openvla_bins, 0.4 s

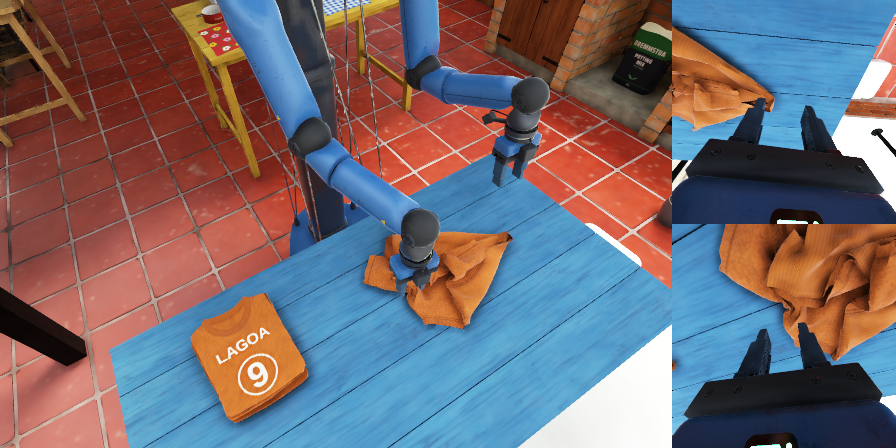R 175 146 902, 7 62 78, 94 -31 16, 40. L 439 -122 973, 12 68 73, 91 -37 20, 51. Base. Camera 1676, -7 -61 -79

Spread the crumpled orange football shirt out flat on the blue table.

133 137 140 130 137 141 108 114 155 118 133 134 137 127 128 128 128
